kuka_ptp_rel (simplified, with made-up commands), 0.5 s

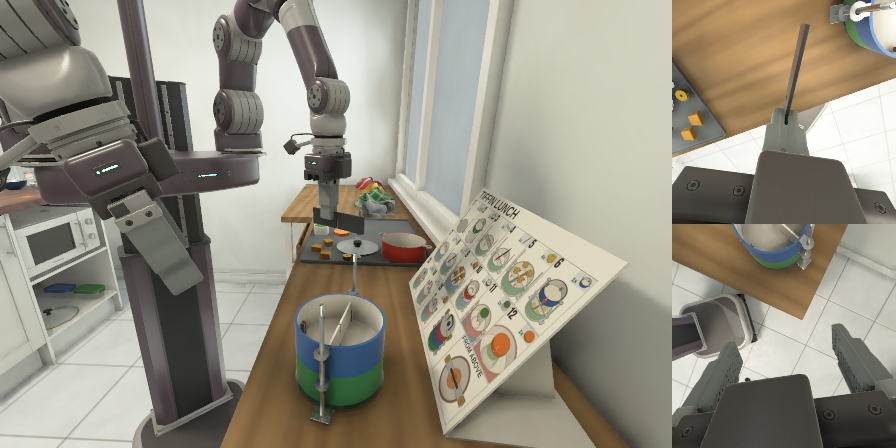R joints -5 40 11 82 29 47 -100, 537 -71 1119, 3 36 -93, 100 -9 0, 94. L joints 9 8 41 101 -2 30 9, 384 243 1084, -1 2 -100, 27 -96 -2, 2. Torso joints 869. Base. Camera 872 -117 1250, -75 59 -30, 61 79 1

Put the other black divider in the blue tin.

L: PTP_REL {A1 -12.02, A2 15.04, A3 -9.01, A4 -18.90, A5 0.39, A6 13.22, A7 23.00}
L: GRIP(0.0)
